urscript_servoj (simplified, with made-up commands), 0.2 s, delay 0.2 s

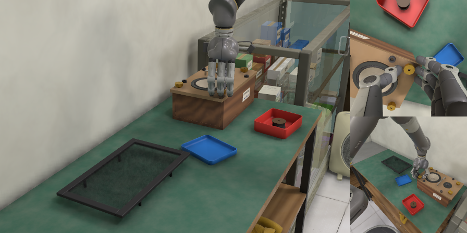R joints 42 42 26 102 -36 49 -111, 574 -199 148, 0 3 -100, -7 100 3, 32, tips 0 -29 175, 30 26 178, 0 27 178, -30 26 178. Torso joints 843. Base. Camera 378 1218 683, 22 -88 -41, -97 -24 -1
servoj([0.7291, 0.7330, 0.4491, 1.7744, -0.6268, 0.8610, -1.9416])
rq_move(201)
set_thumb([0.000, -0.029, 0.175])
set_index([0.030, 0.026, 0.178])
set_middle([0.000, 0.027, 0.178])
set_ring([-0.030, 0.026, 0.178])
set_torso([0.843])
set_base([0.000, 0.000, 0.0000])

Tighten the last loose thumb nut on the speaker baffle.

servoj([0.7289, 0.7344, 0.4490, 1.7732, -0.6266, 0.8615, -1.9452])
rq_move(215)
set_thumb([0.000, -0.025, 0.176])
set_index([0.030, 0.022, 0.178])
set_middle([0.000, 0.022, 0.178])
set_ring([-0.030, 0.022, 0.178])
set_base([0.000, 0.000, 0.0004])
